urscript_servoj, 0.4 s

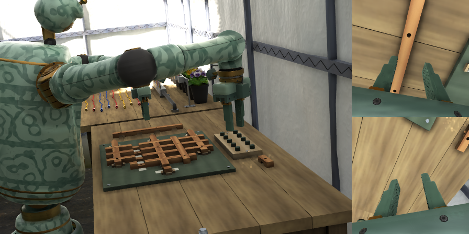R joints 127 65 -112 90 -115 109 -130, 520 -424 155, 0 0 -100, 88 48 0, 37. L joints 90 60 -81 117 119 -111 -96, 461 273 62, 1 1 -100, -15 -99 -1, 42. Torso joints 236. Base. Camera -64 -1702 515, 30 93 -23, 94 -33 -10
servoj([2.2217, 1.1347, -1.9632, 1.5791, -2.0073, 1.9108, -2.2753]) # right
rq_move(169) # right
servoj([1.5677, 1.0409, -1.4103, 2.0431, 2.0749, -1.9413, -1.6676]) # left
rq_move(158) # left
set_torso([0.236])
set_base([0.000, 0.000, 0.0000])

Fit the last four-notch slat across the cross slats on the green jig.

servoj([1.5215, 1.0683, -1.4008, 2.0295, 2.0292, -1.9139, -1.7554]) # left
set_base([0.000, 0.000, -0.0001])
